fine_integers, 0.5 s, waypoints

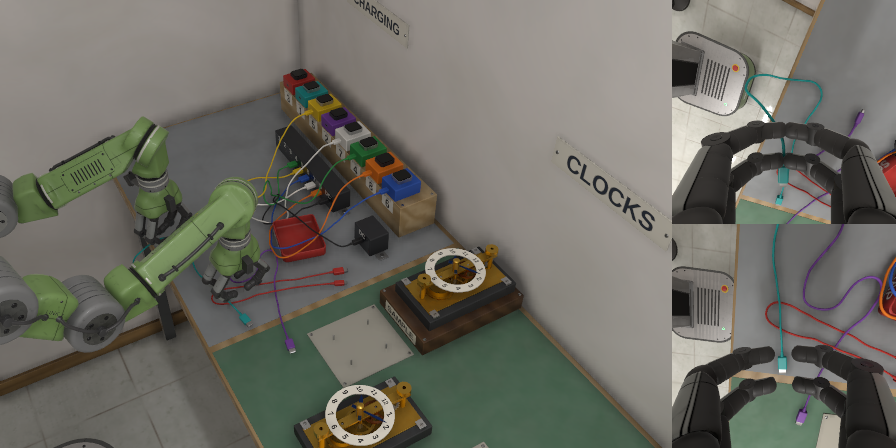R 546 -49 876, -2 14 -99, 99 15 0, 16, tips 18 -16 131, 18 16 131, -18 16 130, -18 -16 130. L 469 136 897, 0 0 -100, 93 37 0, 0, tips 18 6 130, 18 -5 130, -18 -7 131, -18 7 130. Base. Camera 232 -1020 1966, 36 64 -68, 87 -49 -1
54625,-4860,87563,-19752,-22983,-1331,1564,1822,-1614,13069,1842,1550,13060,-1842,1607,13042,-1842,-1607,13034,46925,13607,89666,-17686,-25935,-36,0,1830,644,13024,1842,-455,13033,-1842,-713,13050,-1842,740,13050,0,0,0

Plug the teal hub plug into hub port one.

54349,-3712,84574,-19704,-22917,-1543,1573,1826,-1524,13078,1842,1574,13074,-1842,1652,13009,-1842,-1596,13039,46821,14365,89773,-17658,-25967,-6,0,1828,-375,12315,1842,1100,11987,-1842,940,11948,-1842,-914,11947,-8,-6,0
